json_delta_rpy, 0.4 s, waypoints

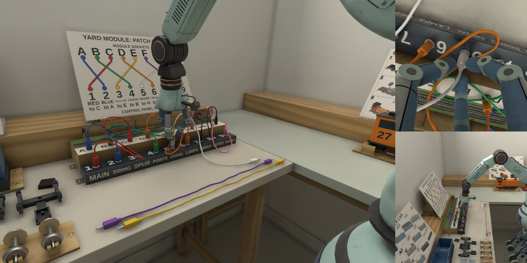R 553 7 80, 10 -10 -99, 25 97 -7, 16, tips 0 -16 147, 14 8 147, -14 8 147. Base. Camera -39 349 326, 76 -56 -33, -58 -81 4

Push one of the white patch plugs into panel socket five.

{"arm": {"position": {"x": 1.3, "y": 0.3, "z": -0.9}, "rotation": {"roll": 5.5, "pitch": 5.8, "yaw": 0.7}, "grip": 0.03, "thumb": {"thumb_x": 0.0, "thumb_y": 6.0, "thumb_z": -0.1}, "index": {"index_x": -5.0, "index_y": -2.6, "index_z": 0.1}, "middle": {"middle_x": 5.1, "middle_y": -3.1, "middle_z": 0.1}}, "base": {"forward": 0.1, "left": 0.0, "turn_left": 0.0}}
